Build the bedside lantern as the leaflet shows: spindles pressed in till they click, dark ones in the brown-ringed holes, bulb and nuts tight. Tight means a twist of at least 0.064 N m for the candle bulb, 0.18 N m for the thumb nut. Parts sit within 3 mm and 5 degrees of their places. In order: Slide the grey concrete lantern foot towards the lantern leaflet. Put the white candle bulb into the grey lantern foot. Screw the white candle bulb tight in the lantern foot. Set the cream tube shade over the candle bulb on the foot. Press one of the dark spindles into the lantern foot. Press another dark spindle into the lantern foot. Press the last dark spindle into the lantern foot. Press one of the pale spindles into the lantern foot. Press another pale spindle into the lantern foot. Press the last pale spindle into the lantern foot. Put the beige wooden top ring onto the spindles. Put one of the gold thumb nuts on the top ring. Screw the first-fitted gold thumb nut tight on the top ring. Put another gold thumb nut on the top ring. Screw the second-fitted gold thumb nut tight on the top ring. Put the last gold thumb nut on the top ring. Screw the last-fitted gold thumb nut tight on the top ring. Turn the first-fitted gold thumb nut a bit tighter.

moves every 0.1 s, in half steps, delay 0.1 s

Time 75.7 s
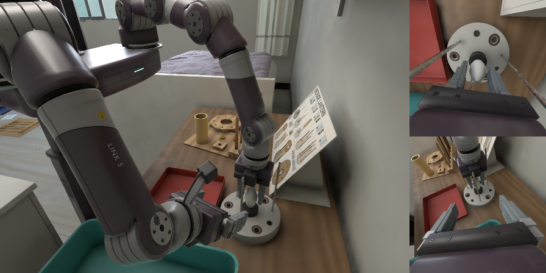C531 R505592335548557567581500442094e444508328 L528625371499600502594501465046e502510398

L497498504502388499500
L498498501502388499500
L498498501502390499500
L499498503500390500500
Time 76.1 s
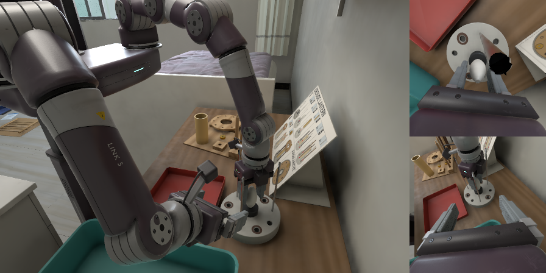C531 R505592335548557567581500442094e444508328 L528625371499600502589500546046e501510398

L499498503499388498500
L499498503501388497500
L498498501502388499500
L498496501500388500500
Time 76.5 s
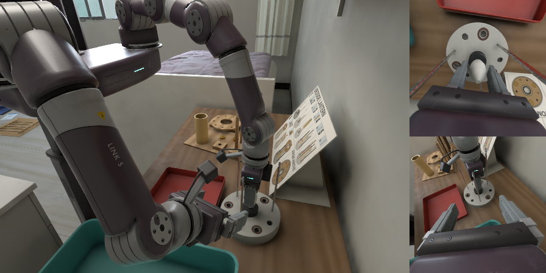C531 R505592335548557567581500442094e444508328 L528625371499600502527499596046e501510399

L499496503499390498500
L499498503499390498500
L501498502499388498500
L499498503502388499500
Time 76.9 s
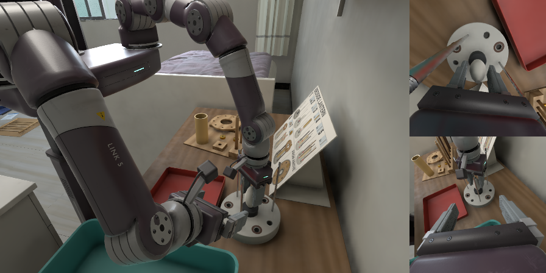C531 R505592335548557567581500442094e444508328 L528625371499600501447499585046e502509399

L498498501502390499500
L498498501501390497500
L499498503499388498500
L499498503500388500500
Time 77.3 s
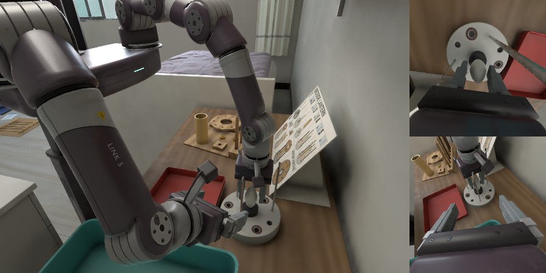C531 R505592335548557567581500442094e444508328 L528624371499600501402499519046e501510399

L499498503500390500500
L499498503501412497497
L499498503501450497500
L498498501500482500497
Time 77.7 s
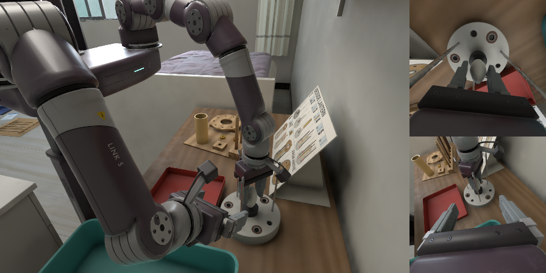C531 R505592335548557567581500442094e444508328 L528624371499600501413500451043e501509399

hold
L499498503500500500497
hold
L498498501500500500497
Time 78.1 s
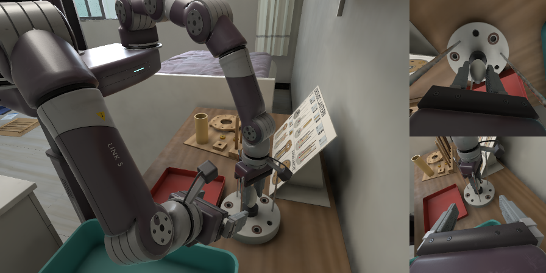C531 R505592335548557567581500442094e444508328 L528624371499600501415500447039e501510399

hold
L499498503500500500497
hold
hold
L499498503500544500500
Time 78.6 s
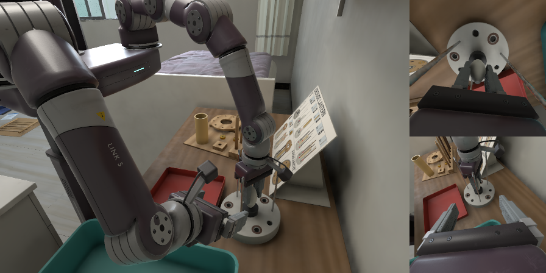C531 R505592335548557567581500442094e444508328 L528624371499600501415499447034e501510399

L499498503498586501500
L499498503498604501500
L499498503498604501500
L499498503498604501500
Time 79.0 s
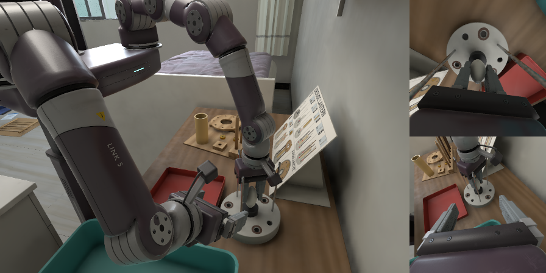C531 R505592335548557567581500442094e444508328 L528624371499600501400499494034e501510399

L499498503498604501500
L499498503500604500500
L499498503501604502500
L499498503499606503500
